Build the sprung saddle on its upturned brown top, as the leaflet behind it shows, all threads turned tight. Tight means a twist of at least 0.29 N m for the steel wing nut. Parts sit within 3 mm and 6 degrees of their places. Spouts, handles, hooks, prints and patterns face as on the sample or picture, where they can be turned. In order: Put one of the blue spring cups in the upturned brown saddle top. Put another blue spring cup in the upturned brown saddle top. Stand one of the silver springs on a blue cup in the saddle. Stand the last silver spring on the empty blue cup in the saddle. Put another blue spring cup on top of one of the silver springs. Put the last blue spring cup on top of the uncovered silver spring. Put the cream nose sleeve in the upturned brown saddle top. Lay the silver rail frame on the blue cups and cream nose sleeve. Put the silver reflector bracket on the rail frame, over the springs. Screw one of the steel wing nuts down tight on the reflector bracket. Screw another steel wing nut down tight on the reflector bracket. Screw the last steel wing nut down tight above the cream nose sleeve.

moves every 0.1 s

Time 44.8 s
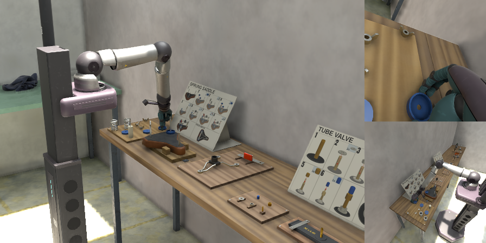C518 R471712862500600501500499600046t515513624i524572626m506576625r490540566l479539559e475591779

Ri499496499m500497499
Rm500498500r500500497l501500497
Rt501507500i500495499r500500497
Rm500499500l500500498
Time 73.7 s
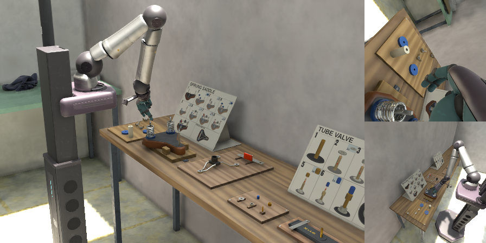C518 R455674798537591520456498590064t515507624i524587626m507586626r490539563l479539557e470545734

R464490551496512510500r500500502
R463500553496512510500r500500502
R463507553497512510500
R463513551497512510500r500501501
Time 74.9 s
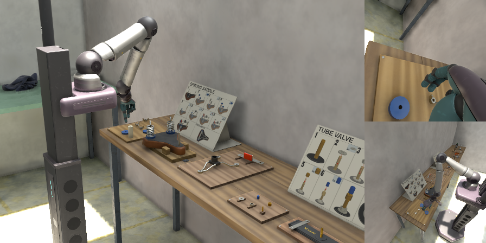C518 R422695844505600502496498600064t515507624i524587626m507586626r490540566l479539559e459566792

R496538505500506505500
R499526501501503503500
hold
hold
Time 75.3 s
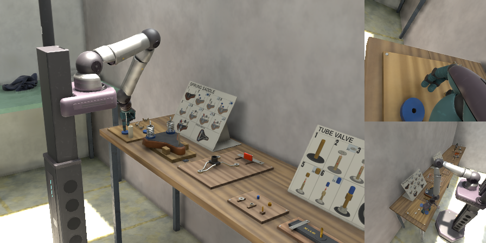C518 R421706845500600502502498600064t515507624i524587626m507586626r490540566l479539559e462579794

R500500499
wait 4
R500499498
hold
hold
R501502498
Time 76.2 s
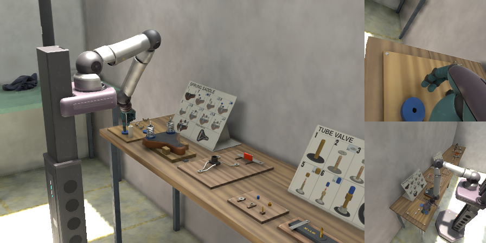C518 R421706845500600502502498600064t515507624i524587626m507586626r490540566l479539559e462579794

R501506497
R500511497
R500514498
R499513498
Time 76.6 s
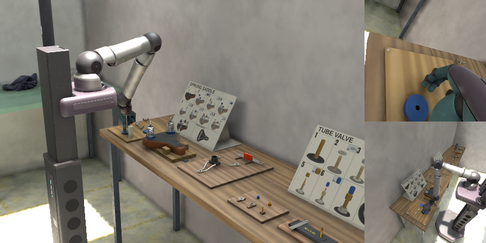C518 R421710845500600502502498600064t515507624i524587626m507586626r490540566l479539559e463582794

R499510499
R500505499
hold
hold
Rt500505500i500496500m500495500
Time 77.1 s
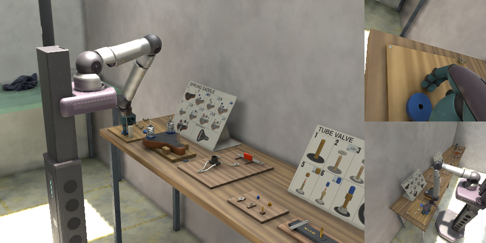C518 R421712845500600502502498600064t515507624i524587626m507586626r490540566l479539559e463585794

hold
Ri500496500m500495500
Rt500505500i500495500m500494500
Ri500495500m500494500
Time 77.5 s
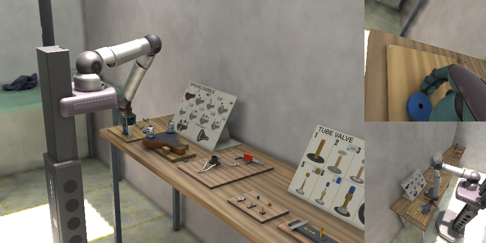C518 R421712845500600502502498600055t515510624i524580626m506579626r490540566l479539559e463585794

Rt500505500i500495500m500494500
Rt500505500i500495500m500494500
Ri500494500m500494500
Rt500505500i500494500m500494500
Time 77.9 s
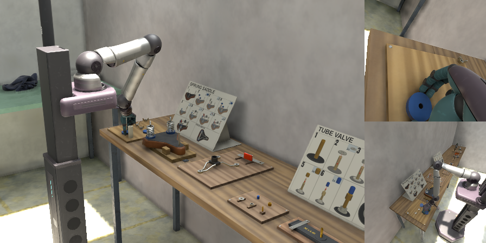C518 R421712845500600502502498600046t515512624i524574626m506572626r490540566l479539559e463584795

Rt499500500i500494500m500494500
Ri500494500m500499499
Rt500503500i500499500m500498499
Rt500509499i500499499m500497498r500500499l500501499
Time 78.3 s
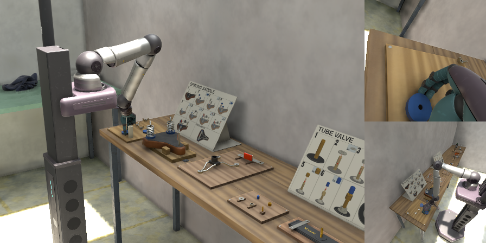C518 R421712845500600502502498600044t515512624i524570626m506570625r490540566l479539559e463585795

Ri499498499m500496499r500500497l500500498
Ri499497499l501500497
Ri499496499r500500497l501500497
Rt501508500r500500497
Rr500500497l500500498
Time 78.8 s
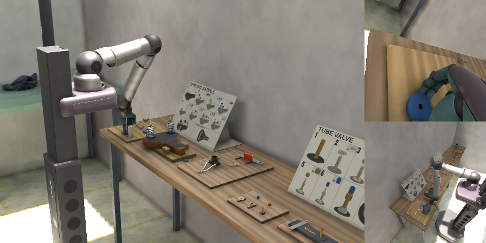C518 R421712845500600502502498600042t515513624i524570625m506570625r490540562l479539556e463585795

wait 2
R499502499r500501498l500501499
R499503499
R499502499
R500498499e502501498
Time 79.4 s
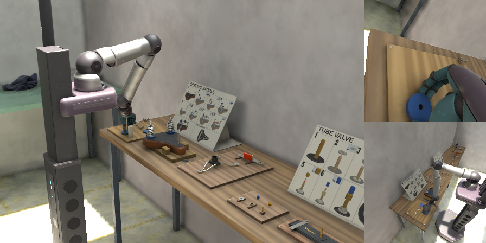C518 R421712845500600502502498600042t515513624i524570625m506570625r490541559l479540553e463584795

R500490498e501492497
R500478498e500481495
R499462498e495463494
R502450498e495451488
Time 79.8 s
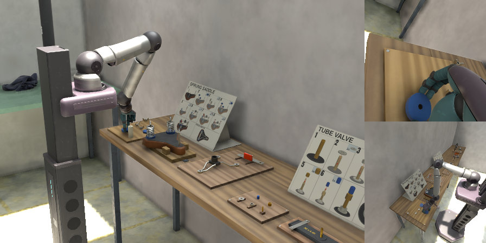C518 R421708845500600502502498600042t515513625i524570625m506569625r490541559l479540553e463579793

R515449491e501449476
R530454483500501500500e510453463
R544463476e517461453
R550468472500501500500e519468447
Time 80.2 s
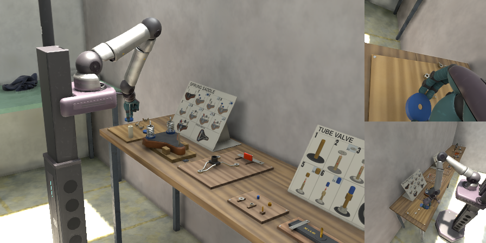C518 R429690841500600502502498600042t515513625i524570625m506569625r490541559l479540553e465563783

R553473471e519473443
R553475470499501500500e517477441
R554476470
R554477470500501500500
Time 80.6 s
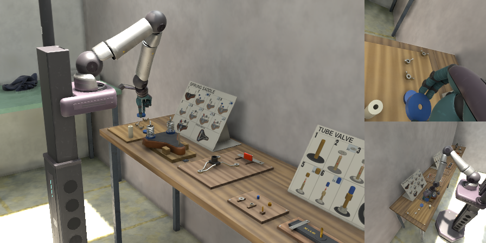C518 R447681831500600502503498600042t515513625i524570625m506569625r490541559l479540553e471554763

R555479469500501500500
R556480469
R557482469500501500500
R556484469500501500500
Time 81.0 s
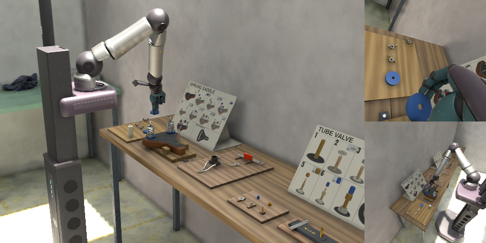C518 R466675821500600502504498600042t515513625i524570625m506569625r490541559l479540553e474551742

R553488470
R548494473500501500500
R534504480
R520513489
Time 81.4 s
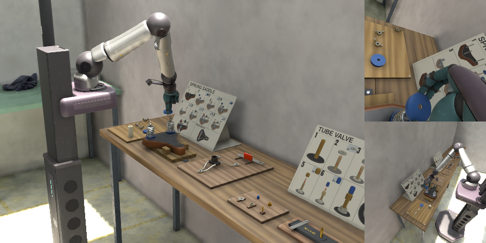C518 R483672812500600502505498600042t515513625i524570625m506569625r490541559l479540553e476555726

R507513496
hold
hold
hold
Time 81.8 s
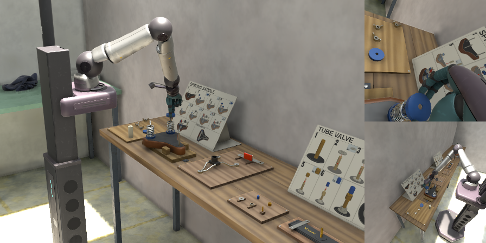C518 R485676811500600502505498600042t515513625i524570625m506569625r490541559l479540553e477558725

hold
hold
hold
R498500500
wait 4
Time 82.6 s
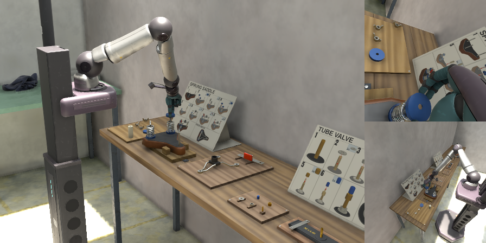C518 R484676811500600502505498600042t515513625i524570625m506569625r490541559l479540553e477558726

R499502500499500498500
R498505501498500496500
R498506501
R498506501498500498500
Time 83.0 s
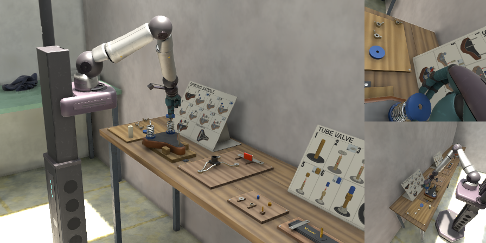C518 R484677812503600500505500600042t515513625i524570625m506569625r490541559l479540553e477557729

R500506499
R500507499
R500509499
R499511500
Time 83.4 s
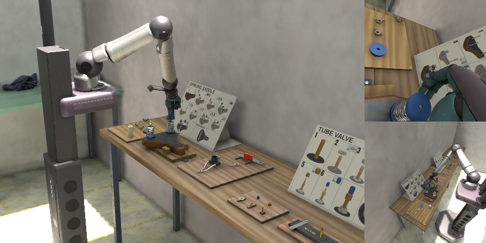C518 R484680812503600499506501600042t515513625i524570625m506569625r490541559l479540553e478558731

R499511500
R499510500
R500508500
R499507499
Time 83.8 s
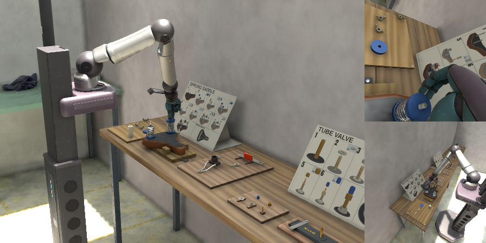C518 R484684812503600499506501600042t515513625i524570625m506569625r490541559l479540553e479561732

R499506499
R499505499
hold
hold
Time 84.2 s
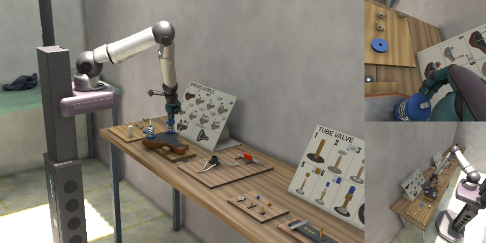C518 R485686812503600499506501600042t515513625i524570625m506569625r490541559l479540553e480563732

hold
Rt500506500i500498500m500498500r500501500l500501499
R499499500t500502500i500499500m500499500l500501500
R499498500t500499500i500501500m500501500r500499500l500500501
R499496500t500497500i500503500m500503500r500499500l500499501
R497488502500501500500t500495500i500505500m500505500l500499500
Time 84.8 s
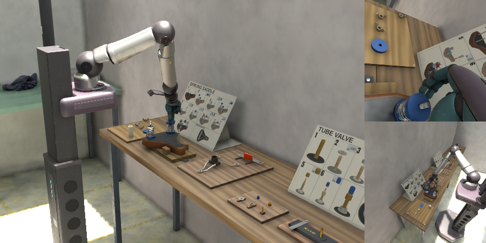C518 R484685812503600499506501600047t515511625i524573625m506572626r491541559l478540554e480563732

R493481506t500490500i500515500m500516500r500500502l500499502
R481482519501503500500t500495500i500513500l501498503
R469491532501504500500t500500499r499501504
R459502542501506501500t500503500r499500504l501499502
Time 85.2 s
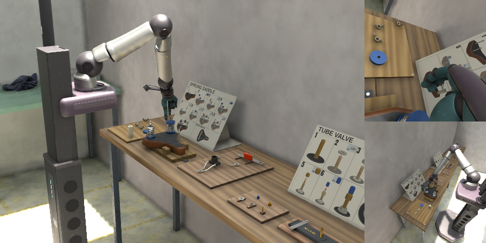C518 R478680819503600500509500600066t515506624i524586625m507587626r490541562l479538557e477557739

R456509546501506501500t500502500r500501503l500500502
R455515546501506501500r500500502
R456520546501506501500r500500502e485512569
R457526544501506501500l500501501e485521566
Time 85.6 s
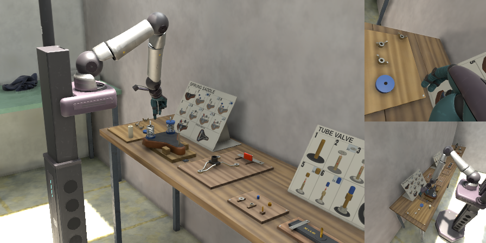C518 R463686835501600500516499599065t515507625i524586625m507587626r490541565l479538558e473557762

R460532541501506501500r500499501e485529561
R466538534501506500500r500499501e488536553
R473542527501506500500
R483539516
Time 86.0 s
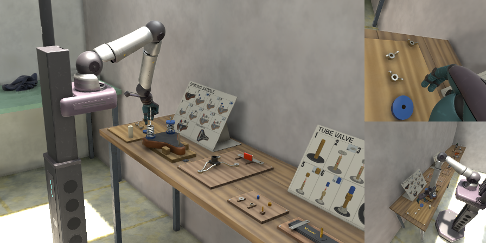C518 R452699847500600501523499597065t515507625i524586625m507587626r490540566l478539559e468567781

R491533507501503500500
R497520501
hold
hold
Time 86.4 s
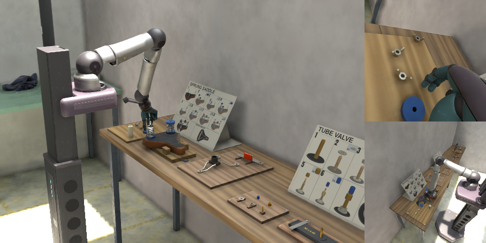C518 R450706848500600502525498597065t515507625i524586625m507587626r490540566l478539559e468576785

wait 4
R500499498
hold
hold
R500502499
R500506500
R500511500
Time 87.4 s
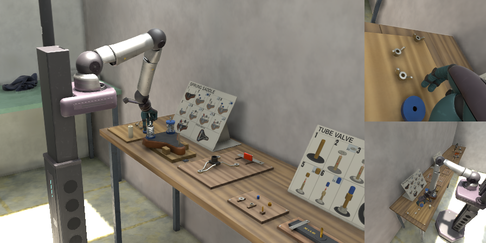C518 R450707848500600502525498597065t515507625i524586625m507587626r490540566l478539559e469577785

R500514499
R500512499
R500510498
hold
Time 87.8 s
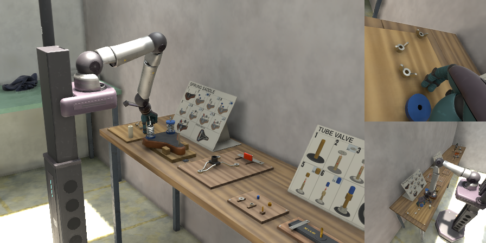C518 R451711848500600502525498597065t515507625i524586625m507587626r490540566l478539559e469582786

hold
hold
Rt500505500i500495500m500495500
R500500499
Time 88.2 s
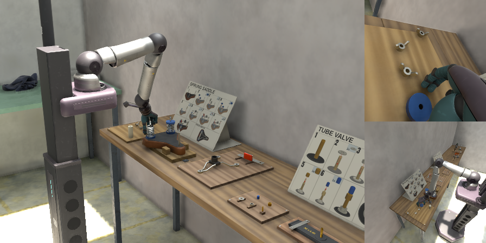C518 R451712848500600502525498597061t515508625i524584625m506584626r490540566l478539559e469582786

Ri500495500m500495500
Rt500504500i500495500m500495500
Rt500504500i500495500m500495500
Rt500505500i500495500m500494500
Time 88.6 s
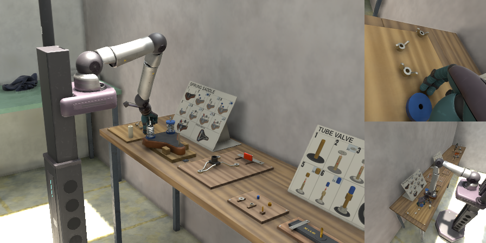C518 R451712848500600501525499597053t515510624i524578625m506578626r490540566l478539559e469582786

Ri500495500m500494500
Rt500505500i500495500m500494500
Rt500505500i500495500m500494500
Rt500505500i500495500m500494500
Rt500501500i500495500m500499500
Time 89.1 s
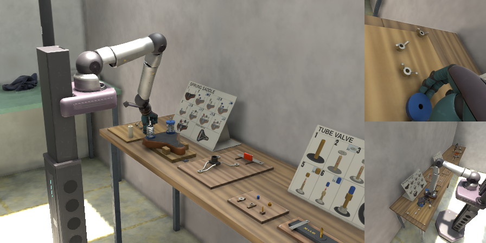C518 R451712848500600501525499597044t515512625i524571626m506571626r490540566l478539559e469582786

Rt500502500i500499500m500498499
Rt500507499i499498499m500497498r500500499l501500499
Rt500509499r500500497l501500497
Ri499497499m500496499
